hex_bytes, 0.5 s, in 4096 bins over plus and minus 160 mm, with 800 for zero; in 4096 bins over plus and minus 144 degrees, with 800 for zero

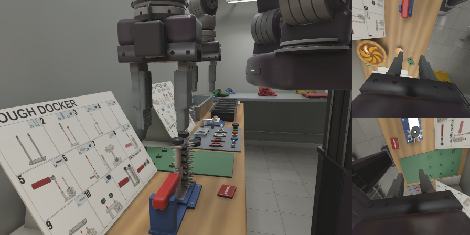R 77 50 691, 0 100 0, -95 0 32, 40. L -18 63 306, 0 100 0, 96 0 -27, 42. Base. Camera 326, 0 19 98, 100 2 0

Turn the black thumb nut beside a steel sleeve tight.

done
